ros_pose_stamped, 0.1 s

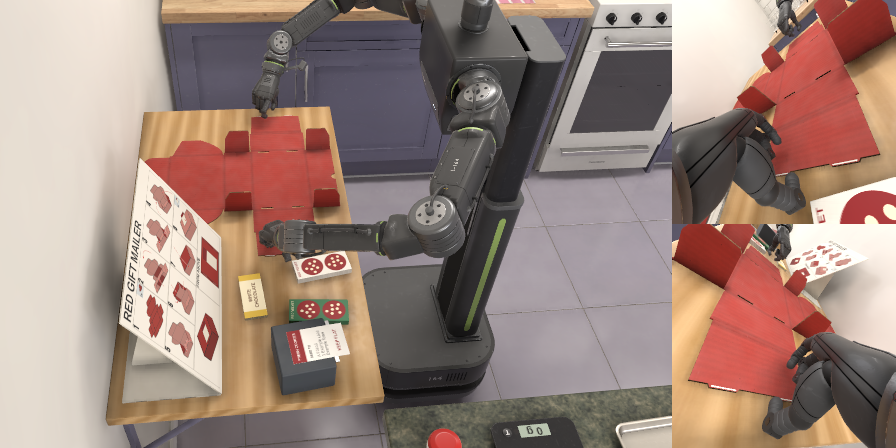R 508 -258 17, 5 12 -99, 42 90 14, 25, tips 13 13 91, 13 65 91, 5 36 63, -8 34 56, -18 33 50. L 511 259 17, 5 -13 -99, -42 90 -14, 25, tips 13 -13 91, 13 -65 91, 5 -37 62, -8 -34 56, -18 -32 50. Base. Camera 565 1305 1200, -12 -68 -72, -99 12 5
right_pose: {position: {x: 0.5079, y: -0.2581, z: 0.0171}, orientation: {x: 0.216, y: 0.974, z: 0.067, w: 0.013}}
right_gripper: {position: 0.0252}
right_thumb: {thumb_x: 0.0133, thumb_y: 0.0131, thumb_z: 0.0908}
right_index: {index_x: 0.0132, index_y: 0.0653, index_z: 0.0915}
right_middle: {middle_x: 0.0052, middle_y: 0.0365, middle_z: 0.0628}
right_ring: {ring_x: -0.0083, ring_y: 0.0337, ring_z: 0.0560}
right_little: {little_x: -0.0182, little_y: 0.0333, little_z: 0.0496}
left_pose: {position: {x: 0.5105, y: 0.2585, z: 0.0167}, orientation: {x: -0.214, y: 0.974, z: -0.068, w: 0.012}}
left_gripper: {position: 0.0249}
left_thumb: {thumb_x: 0.0133, thumb_y: -0.0134, thumb_z: 0.0906}
left_index: {index_x: 0.0133, index_y: -0.0652, index_z: 0.0912}
left_middle: {middle_x: 0.0050, middle_y: -0.0366, middle_z: 0.0624}
left_ring: {ring_x: -0.0084, ring_y: -0.0336, ring_z: 0.0556}
left_little: {little_x: -0.0182, little_y: -0.0322, little_z: 0.0500}
base: {forward: 0.0000, left: 0.0000, turn_left: 0.000}

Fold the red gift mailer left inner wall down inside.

right_pose: {position: {x: 0.5366, y: -0.2575, z: 0.0140}, orientation: {x: 0.217, y: 0.974, z: 0.066, w: 0.016}}
right_gripper: {position: 0.0251}
right_thumb: {thumb_x: 0.0132, thumb_y: 0.0132, thumb_z: 0.0908}
right_index: {index_x: 0.0131, index_y: 0.0647, index_z: 0.0914}
right_middle: {middle_x: 0.0055, middle_y: 0.0365, middle_z: 0.0628}
right_ring: {ring_x: -0.0076, ring_y: 0.0338, ring_z: 0.0555}
right_little: {little_x: -0.0181, little_y: 0.0333, little_z: 0.0495}
left_pose: {position: {x: 0.5391, y: 0.2573, z: 0.0137}, orientation: {x: -0.214, y: 0.974, z: -0.067, w: 0.015}}
left_gripper: {position: 0.0251}
left_index: {index_x: 0.0133, index_y: -0.0660, index_z: 0.0912}
left_middle: {middle_x: 0.0050, middle_y: -0.0363, middle_z: 0.0626}
left_ring: {ring_x: -0.0084, ring_y: -0.0337, ring_z: 0.0557}
left_little: {little_x: -0.0180, little_y: -0.0322, little_z: 0.0499}
base: {forward: 0.0000, left: -0.0001, turn_left: 0.000}
